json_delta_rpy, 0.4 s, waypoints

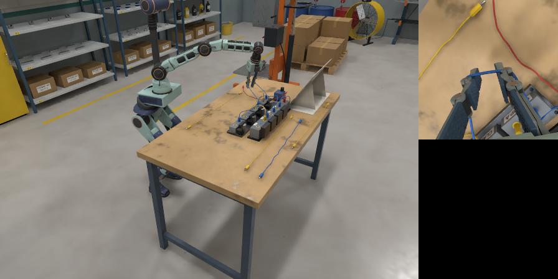R 622 246 126, -18 11 -98, 69 72 -4, 28. Base. Camera 1190 -1734 944, -35 77 -53, 92 40 -2

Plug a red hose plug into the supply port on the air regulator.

{"arm": {"position": {"x": -1.6, "y": 6.1, "z": 3.8}, "rotation": {"roll": -1.1, "pitch": -1.9, "yaw": -0.5}}}
